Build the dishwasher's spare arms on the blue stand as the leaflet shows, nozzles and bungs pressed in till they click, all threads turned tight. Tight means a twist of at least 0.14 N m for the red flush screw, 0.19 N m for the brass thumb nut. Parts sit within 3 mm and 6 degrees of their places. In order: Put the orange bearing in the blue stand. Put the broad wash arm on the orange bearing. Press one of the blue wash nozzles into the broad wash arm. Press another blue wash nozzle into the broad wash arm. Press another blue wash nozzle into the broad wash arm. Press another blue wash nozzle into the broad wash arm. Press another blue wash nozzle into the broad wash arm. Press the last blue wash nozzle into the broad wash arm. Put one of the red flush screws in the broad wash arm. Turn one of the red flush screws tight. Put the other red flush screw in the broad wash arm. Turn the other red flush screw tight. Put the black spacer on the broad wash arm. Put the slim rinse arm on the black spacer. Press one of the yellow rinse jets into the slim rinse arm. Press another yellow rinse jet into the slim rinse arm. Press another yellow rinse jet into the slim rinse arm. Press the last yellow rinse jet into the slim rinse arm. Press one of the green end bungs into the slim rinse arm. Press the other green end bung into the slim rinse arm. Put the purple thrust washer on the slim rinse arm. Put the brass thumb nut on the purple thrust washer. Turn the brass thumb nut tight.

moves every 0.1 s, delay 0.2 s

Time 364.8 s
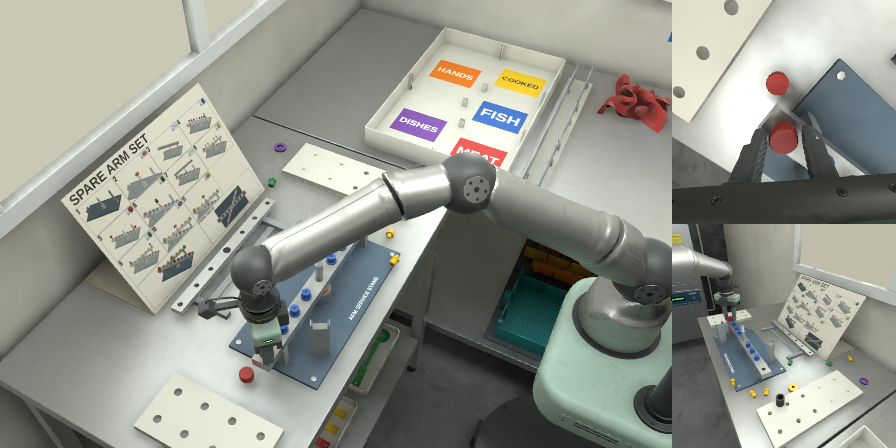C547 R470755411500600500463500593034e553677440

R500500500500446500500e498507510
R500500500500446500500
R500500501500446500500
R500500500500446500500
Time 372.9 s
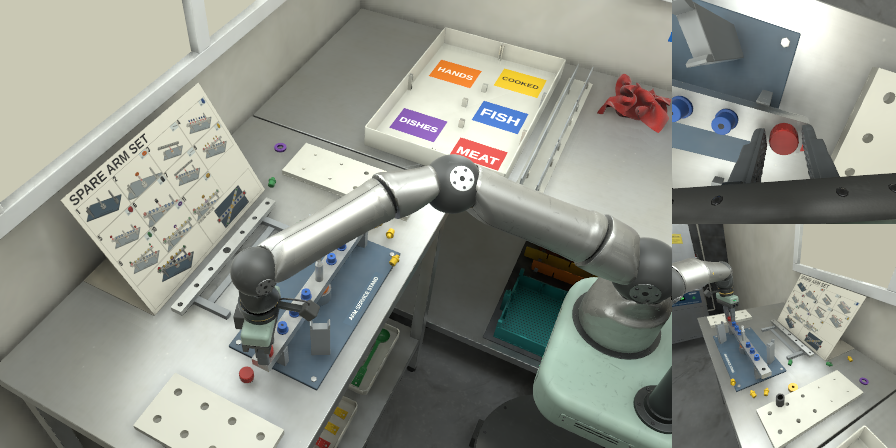C547 R470756411500600500488500401035e551687450

hold
R500500500500504500493
R500500500500523500500
R500500500500543500504
R500500500500552500500
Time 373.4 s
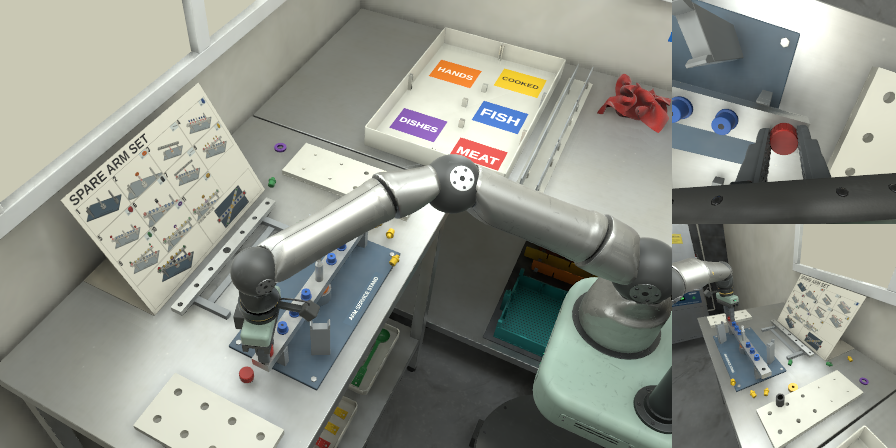C547 R470756411500600500486500401025e551687450

R500500500500554500500e501495496
R500500500500554500500
R500500500500554500500
R500500500500554500500
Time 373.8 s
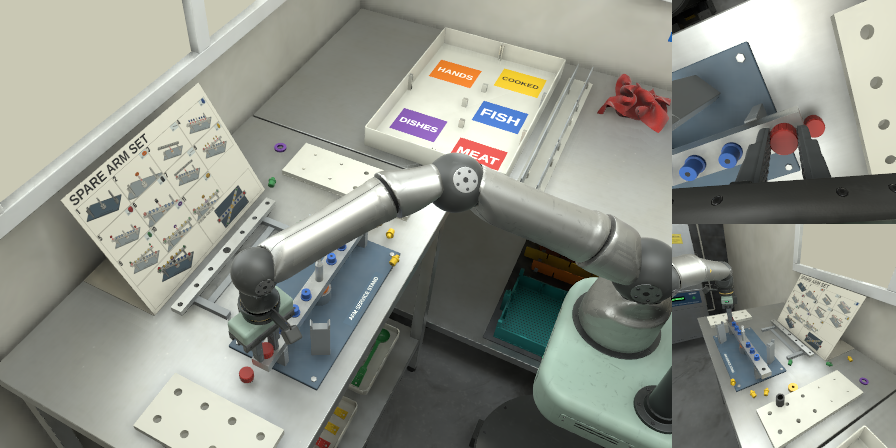C547 R470756411500600500423500436025e551684448

R500500500500554500500
R500500500500554500500
R500500500500553500500e502495495
R500500500500553500500
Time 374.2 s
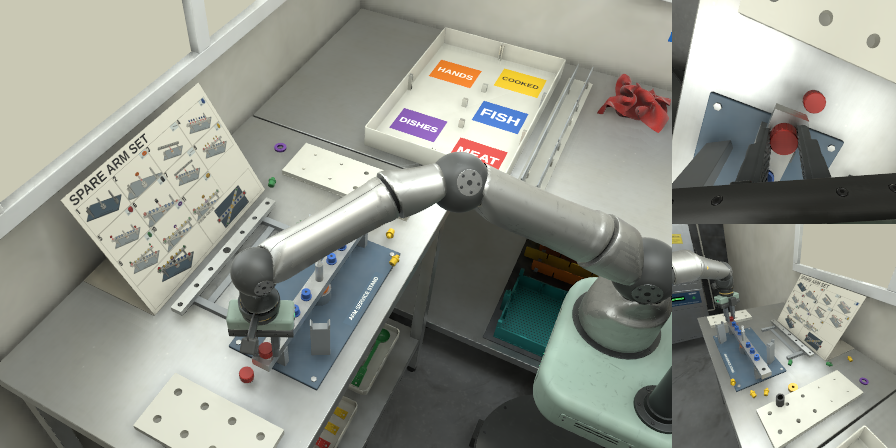C547 R470756411500600500401500513025e552681445

R500500500500554500500
R500500500500554500500
R500500500500554500500
R500500500500554500500
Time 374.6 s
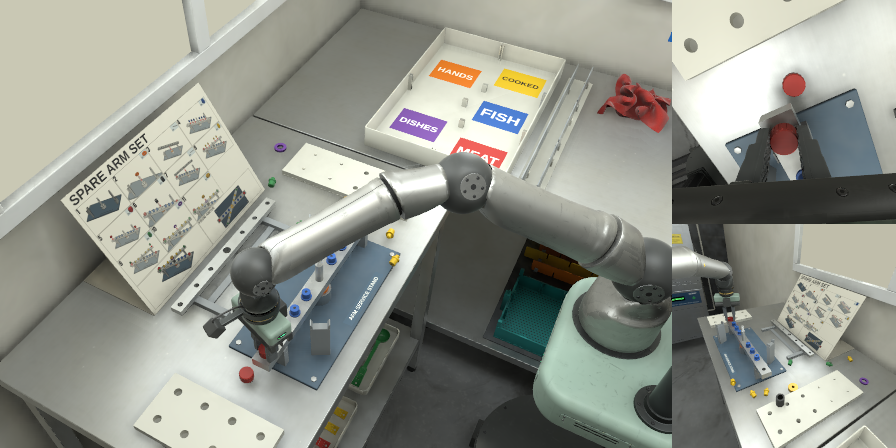C547 R470756411500600500441500581025e553678441

R500500500500554500500e502496493
R500500500500554500500
R500500500500554500500
R500500500500554500500
